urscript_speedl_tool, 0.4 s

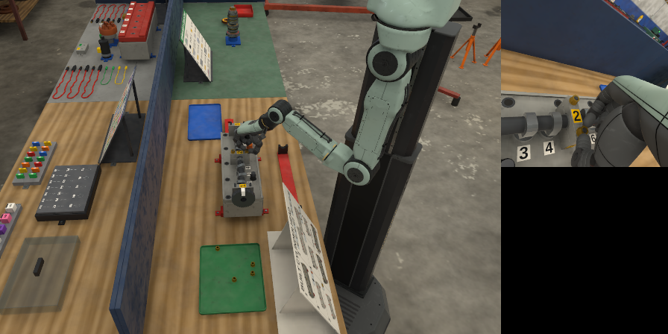R 7 1064 1268, 0 100 0, -82 0 57, 4, tips 22 39 129, 24 72 131, 8 52 89, -14 48 80. Base. Camera 1247, 1 67 74, 100 -2 0

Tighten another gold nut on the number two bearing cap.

speedl(in_tool([0.000, 0.002, 0.001, 0.00, -0.01, -0.44]), a=5)
rq_move(251)
set_thumb([0.000, -0.005, -0.002])
set_index([0.002, -0.002, -0.002])
set_middle([0.000, 0.000, 0.000])
set_ring([0.000, 0.000, 0.000])
set_base([0.000, 0.000, 0.000])
